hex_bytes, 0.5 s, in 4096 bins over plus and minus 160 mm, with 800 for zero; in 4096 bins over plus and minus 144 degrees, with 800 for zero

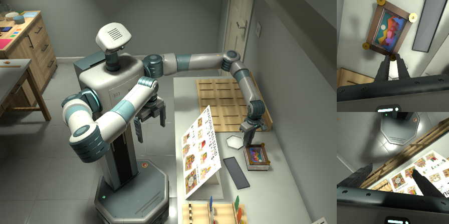R -98 890 861, 0 100 0, 71 0 71, 128. L 414 1145 1009, 0 100 0, -85 0 -52, 21. Base. Camera 1227, -2 67 75, 100 3 0

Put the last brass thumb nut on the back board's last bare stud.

8008008008008008000007FF7FD7F77FF800826DFE800800800
